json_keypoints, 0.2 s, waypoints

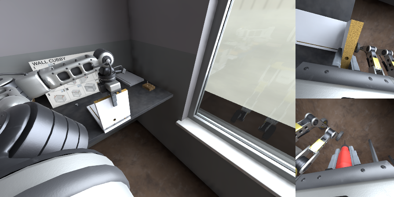R 353 -302 868, -23 16 -96, 70 -66 -28, 27. L 271 510 955, 1 0 -100, 1 -100 0, 18. Base. Head 49 36. Camera 98 66 1298, 54 61 -58, 75 -66 0
{"right": {"points": [381.1, -321.6, 983.4, 336.9, -286.6, 874.9, 369.4, -317.5, 861.8]}, "left": {"points": [270.1, 510.1, 1075.3, 271.1, 491.4, 955.2, 270.8, 529.2, 955.3]}, "base": [0.0, 0.0, 0.000], "head": [0.849, 0.620]}

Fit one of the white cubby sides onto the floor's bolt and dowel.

{"right": {"points": [380.1, -320.7, 983.7, 339.5, -289.6, 873.6, 365.1, -313.8, 863.5]}, "left": {"points": [270.8, 510.6, 1075.0, 271.0, 486.4, 955.0, 270.8, 534.2, 954.9]}, "base": [-0.4, -0.1, 0.000]}
